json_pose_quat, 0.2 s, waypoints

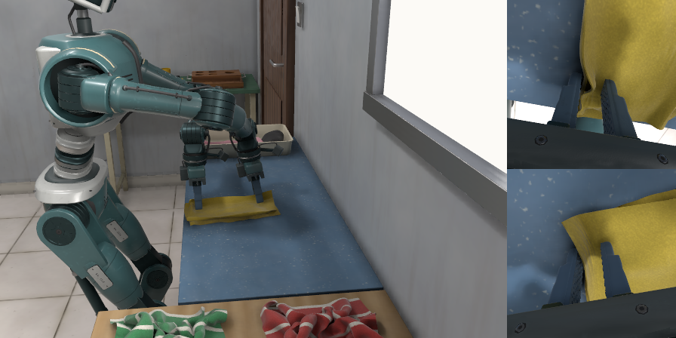R 474 -45 815, 18 -7 -98, 5 -100 8, 21. L 295 -62 814, 1 -8 -100, 6 -100 8, 22. Base. Camera 323 -1369 1428, 10 93 -37, 99 -11 -2
{"right": {"position": [0.474, -0.045, 0.815], "rotation": [0.036, 0.995, 0.028, 0.088], "gripper": 0.021}, "left": {"position": [0.295, -0.062, 0.814], "rotation": [0.039, 0.999, 0.028, 0.004], "gripper": 0.022}, "base": [0.000, 0.000, 0.000]}

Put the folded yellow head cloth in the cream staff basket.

{"right": {"position": [0.475, -0.058, 0.810], "rotation": [0.048, 0.995, 0.026, 0.087], "gripper": 0.014}, "left": {"position": [0.295, -0.073, 0.809], "rotation": [0.055, 0.998, 0.028, 0.006], "gripper": 0.015}, "base": [0.000, 0.000, -0.001]}
